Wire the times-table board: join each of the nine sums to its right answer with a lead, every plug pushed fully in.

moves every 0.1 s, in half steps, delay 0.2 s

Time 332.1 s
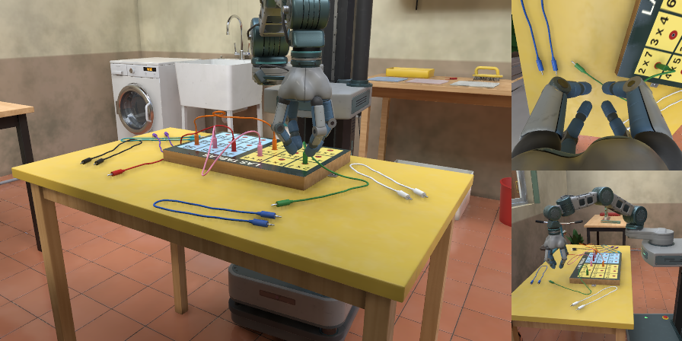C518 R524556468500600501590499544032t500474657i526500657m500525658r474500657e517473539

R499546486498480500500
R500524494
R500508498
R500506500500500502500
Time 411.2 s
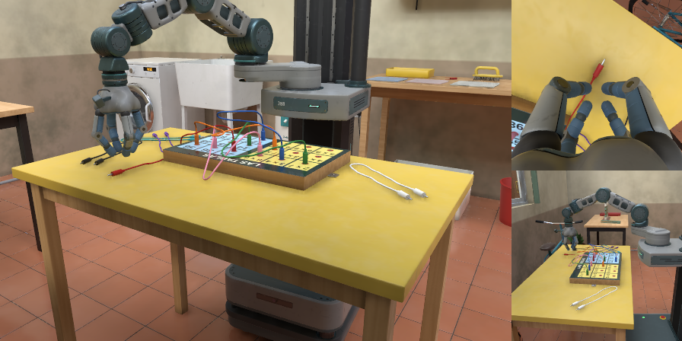C518 R414569523500600500439500579032t500474657i525500658m500525657r475500657e457475574

hold
R499502492
R499506482
R496514464
R493520452
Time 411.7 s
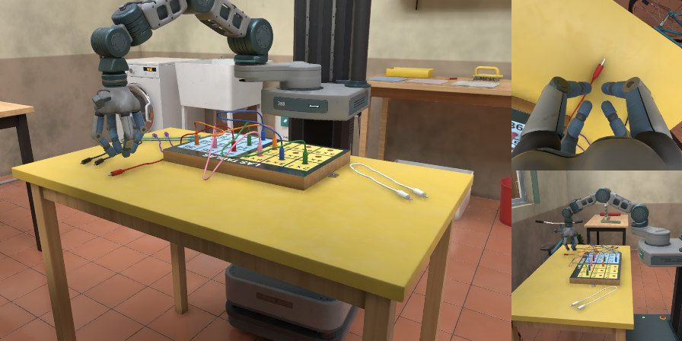C518 R414569523500600500439500579032t500474657i525500658m500525657r475500657e457475573

R493526458
R498530474
R499524488e499524492
R498518496
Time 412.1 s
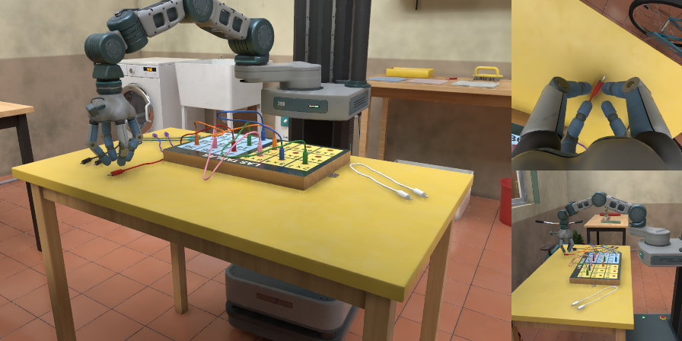C518 R413573515500600500439500579032t500474657i525500658m500525657r475500657e456482566

R500514500
R500512500
R500510500
R500510500t500505500i495500500m500495500r505500500
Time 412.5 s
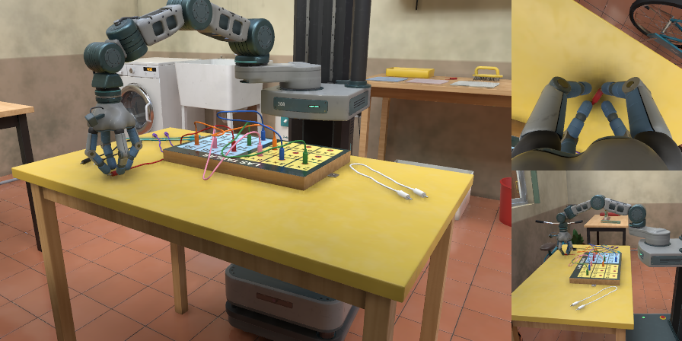C518 R413578513500600500439500579032t500474657i525500658m500525657r475500657e456486564

Rm500491500
Rt500505500i495500500m500496500
Rt500505500i494500500m500496500r499500500
R502500500t500501500i497500499m500499500r502500499
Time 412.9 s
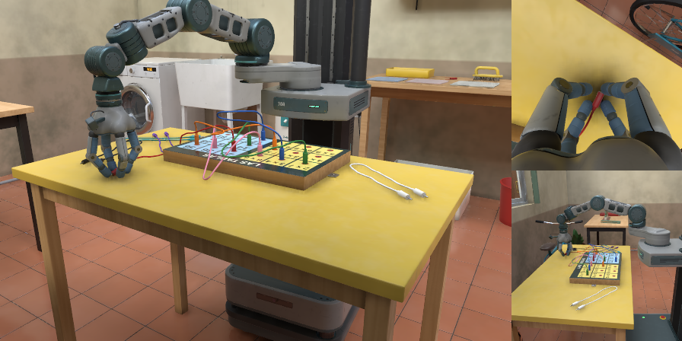C518 R413579513500600500439500579025t500478657i523500658m500522657r477500658e456487564

R502498500t500502499i493500497m500494498r507500497
R500496502t500505496i488500493m500488494r515500493
R500492500t500510494i481500490m500482490r521500490
R500488500i485500492
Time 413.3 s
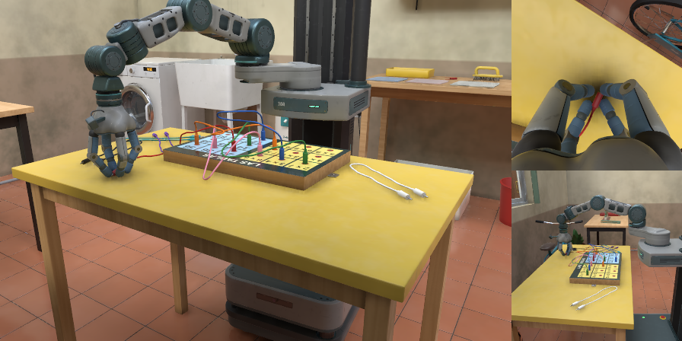C518 R413579513500600500439500579020t500481657i521500658m500520658r476500658e456486564

R500484500t500505498i492500496m500485492
R500482502t500502499i496500498m500485492r518500491
R500480500
R500480500m499485492r517500491
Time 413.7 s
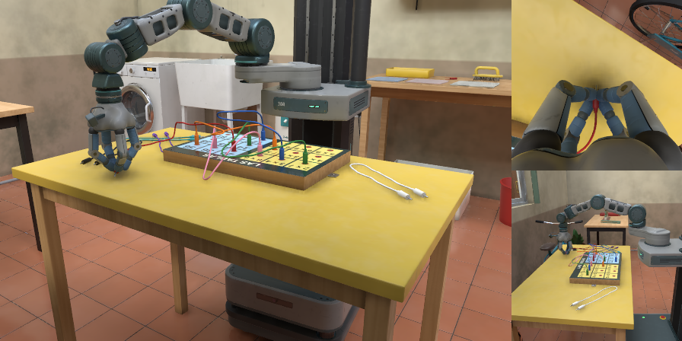C518 R413576513500600500439500579009t500488653i510500653m500516656r481500656e456484565

R500488500m499485492
Ri496501498m499485492r517501491
R500498500i496501498m499485492r517501491
Ri496501498m498485492r517501491
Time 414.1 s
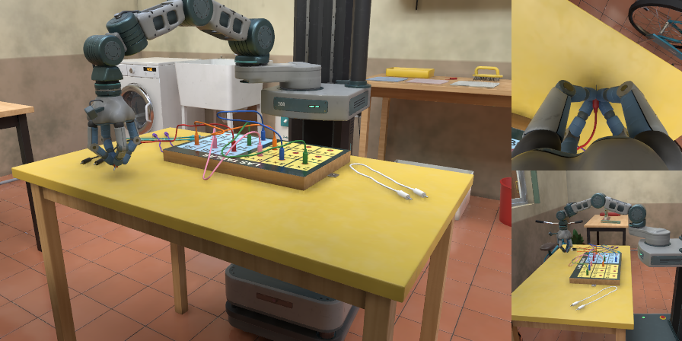C518 R413573513500600500439500579009t500487653i510500653m500516656r481500656e456483565

Ri496501498m498485492r517501491
Rt500502500i497501499m498485492r517501491
Ri497501499m498485492r518501491
Ri497501499m498485492r518501491
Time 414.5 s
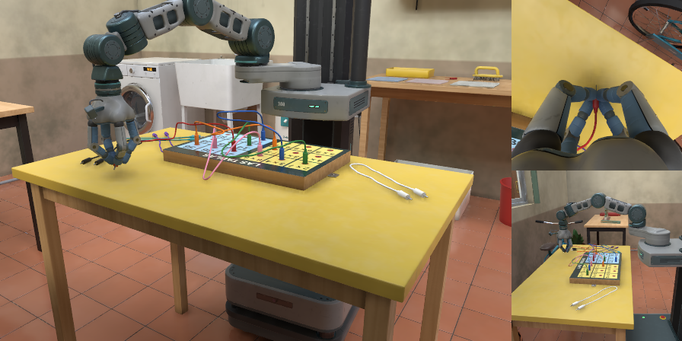C518 R413573513500600500439500579009t500487653i510500653m500516656r481500656e457483565

R500498500i496502498m497485492r518502491
R500494500t499502499i496502498m497485492r518502491
R508486495t499502499i497502498m497485492r518502490
R519474489500498500500t499502499i497502498m497485492r518502490
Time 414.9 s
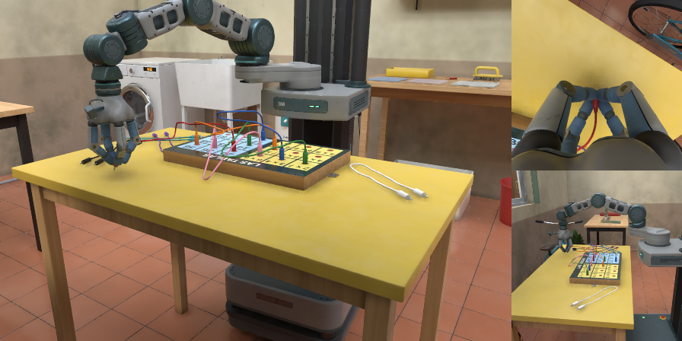C518 R413573513500600500439500579009t500488654i510500653m500516656r481500656e457483565

R540470475498492502500t499501499i497502499m497485492r518502490
R563476460498482504500t499501499i498502499m497485492r518502490e537476489
R581484448498474504500t499501499i498502499m496485491r518502490e545480483
R590492444498470504500t499501499i498502499m496485491r518502490e549484479
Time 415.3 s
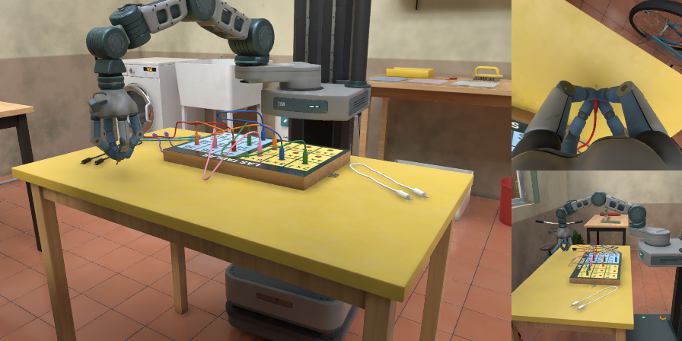C518 R417568510499600499437500578009t500488654i510500653m500516656r481500656e459479565

R594494443498466506500i498502499m496485491r519502490e555484480
R595496445499460508500t499501500i498502500m496485492r519502490
R594496443497456508500t499501500i499502500m496485492r519502490
R594494443499456508500t499501500i499502500m496485492r519502490
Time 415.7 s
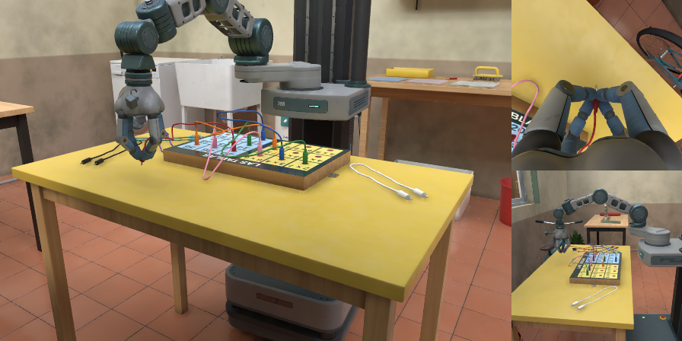C518 R435566499496600497422498562010t500487653i511500653m500516655r481500656e470475561

R595492447499454510500t499501499i499503499m496485491r519502489
R597492447499452512500t499501499i499503499m496485491r519502489
R597488453501450512500i499503499m496485491r519503489
R597482459501448514500t499501500i499503499m496485491r519503489e563492482
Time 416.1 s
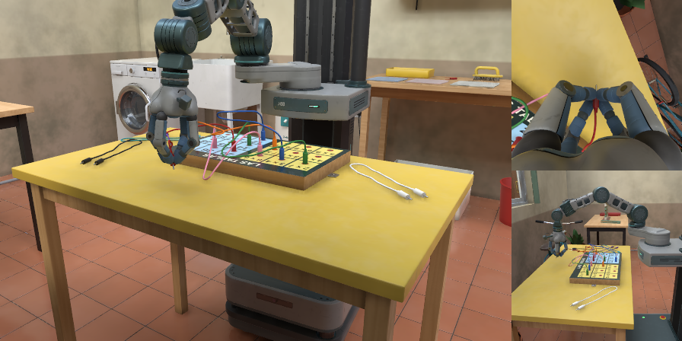C518 R458565486490599493405492529010t500487654i511500653m500516656r481500656e485472554

R598472467501448514500t499501500i499503500m496485491r519503489e562488494
R599462477503448514500t499501500i500503500m496484491r519503489
R597456485505446516500t499501500i500503500m495484491r519503489
R594450496505446518500t499501500i500503500m495484491r519503489
